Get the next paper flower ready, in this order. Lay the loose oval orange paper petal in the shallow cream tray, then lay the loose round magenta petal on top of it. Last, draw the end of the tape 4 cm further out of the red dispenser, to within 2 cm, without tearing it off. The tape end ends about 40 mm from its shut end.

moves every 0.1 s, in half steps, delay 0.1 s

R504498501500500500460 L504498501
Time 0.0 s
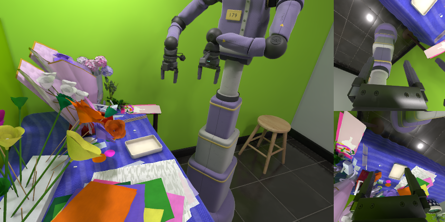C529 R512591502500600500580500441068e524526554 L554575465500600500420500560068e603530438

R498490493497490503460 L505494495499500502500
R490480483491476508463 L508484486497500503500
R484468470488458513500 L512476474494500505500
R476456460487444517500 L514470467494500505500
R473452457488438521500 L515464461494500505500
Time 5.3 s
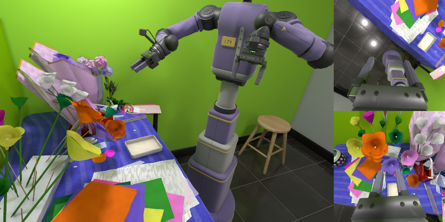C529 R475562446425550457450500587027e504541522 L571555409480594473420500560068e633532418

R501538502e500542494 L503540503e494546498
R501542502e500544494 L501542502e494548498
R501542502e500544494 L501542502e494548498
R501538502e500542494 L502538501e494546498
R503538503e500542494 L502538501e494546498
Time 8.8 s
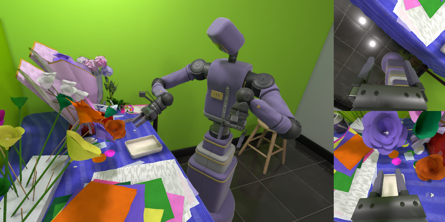C529 R475625446425551457450500587027e501604521 L571618410480594473420500560068e629600415

R501536502e497542495 L502538501e495542496
R501536502e497542495 L501538502e495540494
R502538501e497542495 L503538503e495538494
R502536501e497542495 L503536503e498538493
R501532502e495540494 L502532501e494536492
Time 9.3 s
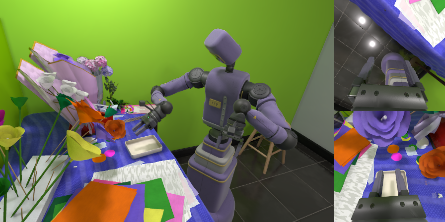C529 R475636446425551457450500587027e500616521 L571629410480594473420500560068e628612414

R501524502e493538494 L502524501e490534491
R502514501e497526495 L501514502e493522494
R501504502e499510496
R503498503499500502500
hold
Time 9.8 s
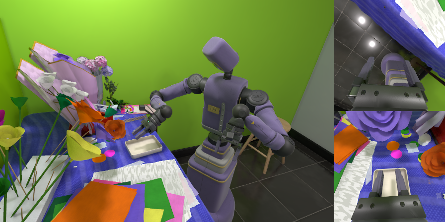C529 R475641446425550457450500587027e499623521 L571634410479594473420500560068e627619412

hold
hold
R485510494501500496500
R467518486502500494500
R456520481502500494500
R452522480504502493500
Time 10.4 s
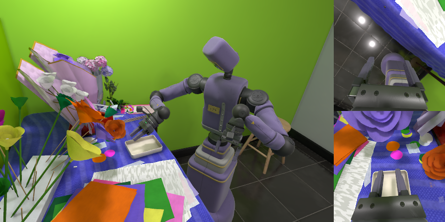C529 R471643444426552458450500587027e499623520 L571634410479594473420500560068e627619412

R450524479504500493500
R450524479504500493500
R450524479504500493500
R450524479502500492500
R455522483502500492500
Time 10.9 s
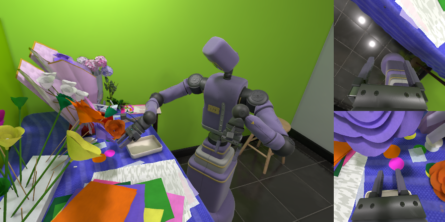C529 R457650438430559461451500587027e499624512 L571634410479594473420500560068e627619412

R464516488504500495500
R481508494
R496502499
hold
hold
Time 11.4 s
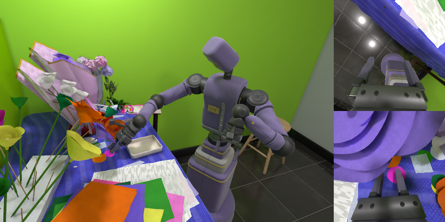C529 R448654435432563462451500587027e499623506 L571634410479594473420500560068e627619412

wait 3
R483504493494500507500
R467512486489500516500
R465516486490500520500
R470516487491500518500
R483516493494500513500
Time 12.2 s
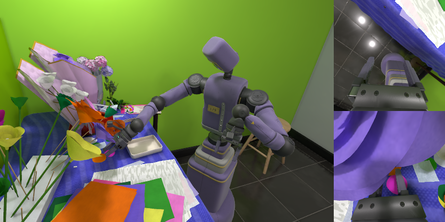C529 R442656432427554459451501587027e501625503 L571634410480594473420500560068e627619412

R496514499
R501512502
R503514503
hold
hold
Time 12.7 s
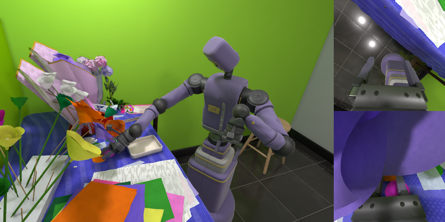C529 R439659431423547457451500587027e503626500 L572634410479594473420500560068e627619412

R503512503
R503510503
hold
R503508503
hold
hold
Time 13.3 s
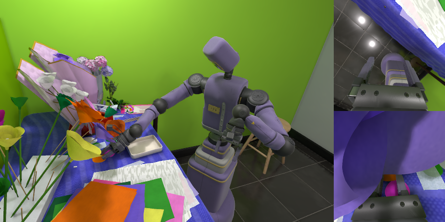C529 R439659431423547457451500587027e503626500 L571634410479594473420500560068e627619412

R503508503501498496490
R503506503501500496490
R503506503501500498490
R501506502501500498491
R501506504501500498492
R503506505501500498494
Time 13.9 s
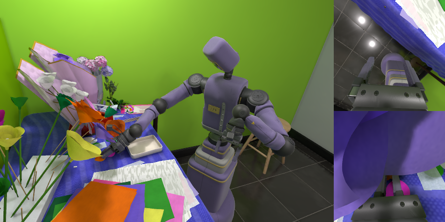C529 R440659430423547457451500587012e503626500 L571634410479594473420500560068e627619412

R503506505501500498495
R503506503501500498495
hold
hold
hold
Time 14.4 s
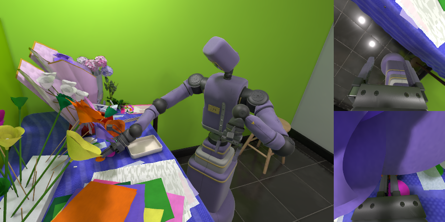C529 R440659431423547456451501587004e503626500 L571634410479594473420500560068e627619412

hold
R503498503503500497500
R507490506504500495500
R516482509504500493500
R527478514505500489500
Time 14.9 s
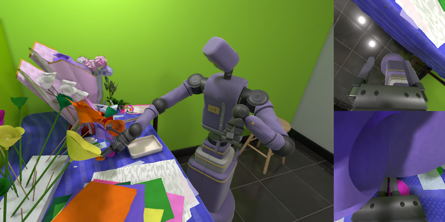C529 R440658431424549457451500587003e502626501 L571634409480594473420500560068e627619412

R544476521509500482500
R557478525513500477500
R565482527512500479500
R568484526509500482500
R568488526509500484500
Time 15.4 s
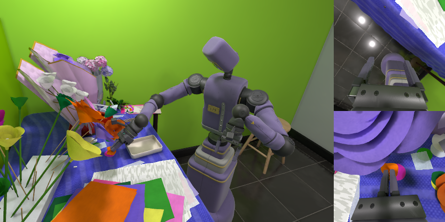C529 R452653436434564462451500587003e499623509 L571634410480594473420500560068e627619412

R569490526508500486500
R569492528508500486500
R566496529508500488500
R566498531508500488500
R564502531508500488500
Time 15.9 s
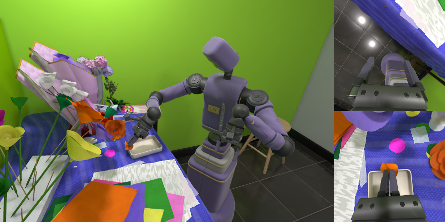C529 R469651443442574467451501587003e498622515 L571634410480594473420500560068e627619412

R553516526505500489500
R541532518504500493500
R524530511
R509522505501502498500
R502518501
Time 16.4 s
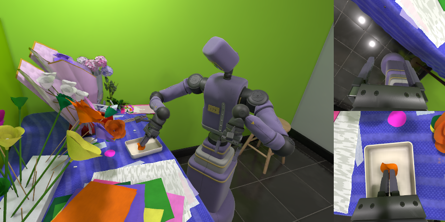C529 R483656449449581471450500587003e499624518 L571634410480594473420500560068e627619412

R502516501
hold
hold
hold
hold
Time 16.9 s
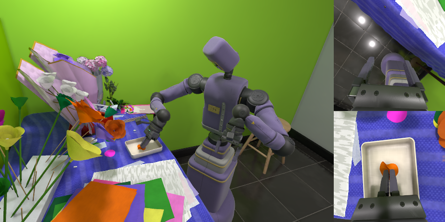C529 R483658449448580471451500587003e500625518 L571634410479594473420500560068e627619412

R500506500501498498525
hold
hold
hold
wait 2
R501494504500500500500
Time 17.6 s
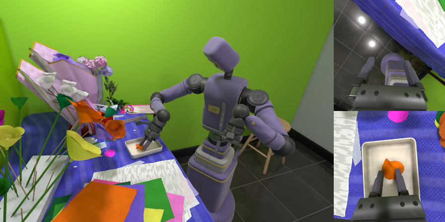C529 R483659449449581470451500587027e500625518 L572634410479594473420500560068e627619412

R503476505499500502500
R507460506496500505500 L501498502
R514456510493500509500
R512466508495502509500
R507484504
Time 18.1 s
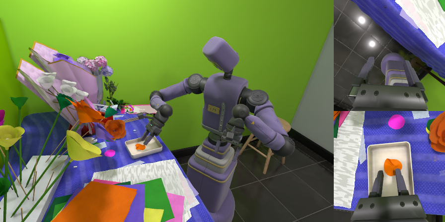C529 R485651450445577468451501587028e499623519 L571634410479594473420500560068e627619412

hold
hold
R481498493498500501496
R459498482497500503500
R448500477499500504500
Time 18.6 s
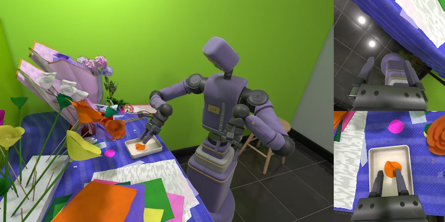C529 R484650450444576468451501587028e498623519 L571634410479594473420500560068e627619412

R445500474498498506500
R443500473496498505500
R444502471496500505500
R446508470496502505500
R451516467496500505500
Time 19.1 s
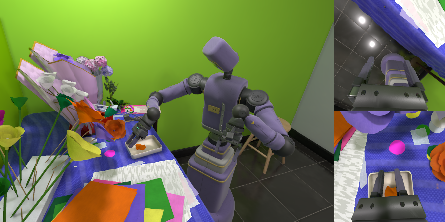C529 R468651442441574467451500587024e498622514 L571634410479594473420500560068e627619412

R459522469
R470522475497500503500
R485514487
R499504498499500502500
hold
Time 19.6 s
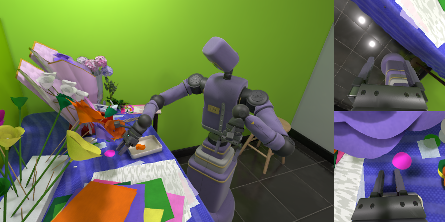C529 R458656434439571465451501587024e500623506 L571634410479594473420500560068e627619412

hold
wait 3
R484498512501500496500
R467500522504500495500
R462504524504500493500
R465508521504500493500
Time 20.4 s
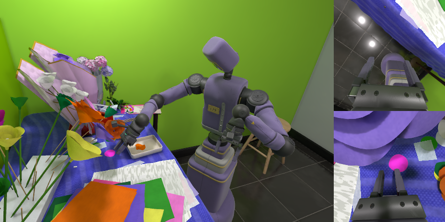C529 R454656437440573467451500587024e499622507 L571634410479594473420500560068e627619412

R479510515
R494512507
R501512502
R504512501
hold
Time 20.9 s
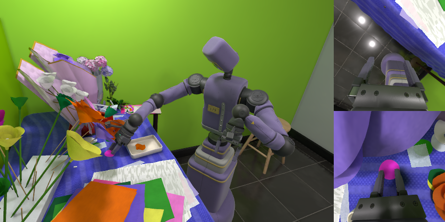C529 R449659439443575468451500587024e499622506 L571634410479594473420500560068e627619412

hold
R504508501501498498490
R504506501501498498490
R504506501501500498490
hold
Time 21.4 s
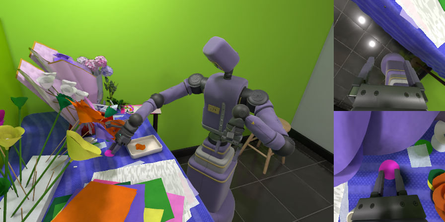C529 R449659439442575467451500587016e499622507 L571634410479594473420500560068e627619412

R504506501501500498493
R503506503501500498493
R503506503501500498494
hold
hold
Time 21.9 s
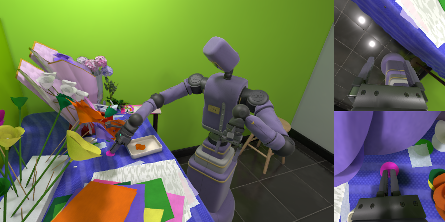C529 R449659439443575467451501587006e499622507 L571634410479594473420500560068e627619412

R504498501
R508488500500500500500
R518484495499500502500
R528484489498502506495
R545480488496502507500
R556476493496500505500
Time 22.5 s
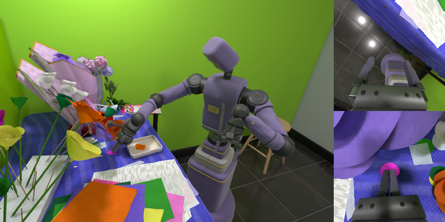C529 R452657438441574467451500587004e499622507 L571634410480594473420500560068e627619412

R557472512
R554470530501500496500
R556478537504500493500
R560490538507498490500
R562498537508498488500
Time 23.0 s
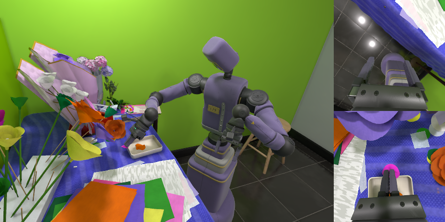C529 R465651441441573466451501587002e498622513 L571634410479594473420500560068e627619412

R561506534506500487500
R551522527505500491500
R536532521504500493500
R521530512
R509522505
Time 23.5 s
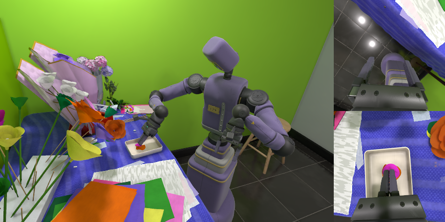C529 R481654449448580470451501587002e498623519 L571634410480594473420500560068e627619412

R502518501
R501516502
R501512502
hold
R501506502502500499500
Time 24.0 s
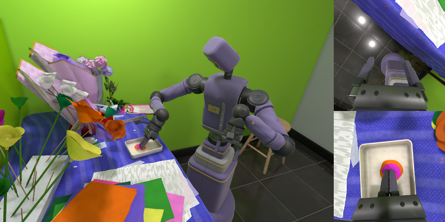C529 R482658450449580470451501587002e499624520 L571634410479594473420500560068e627619412

hold
hold
R501506502501500498522
hold
hold
hold
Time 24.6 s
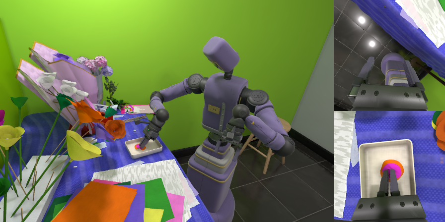C529 R482659450449581470451501587011e499624519 L571634410479594473420500560068e627619412

R499502502
R501486504500500500500
R503468505497500503500
R510456507496500507500
R514458508495500509500
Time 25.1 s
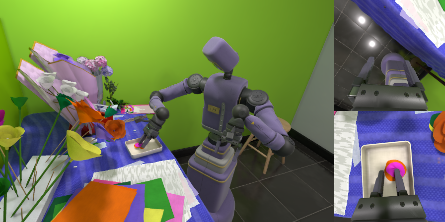C529 R482655450448580470451501587024e499623520 L571634410480594473420500560068e627619412

R509474507496500507500
R503492503
hold
hold
R489484516499502502500
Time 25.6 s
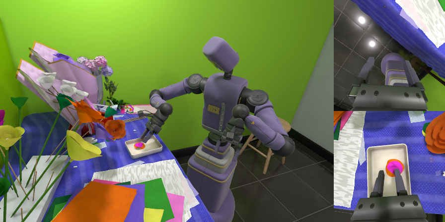C529 R484650451444577468451500587024e498622521 L571634410480594473420500560068e627619412

R475468530499506504500
R463456543497508503500
R453448553497510503500
R450444558498512506500
R447444560498510506500
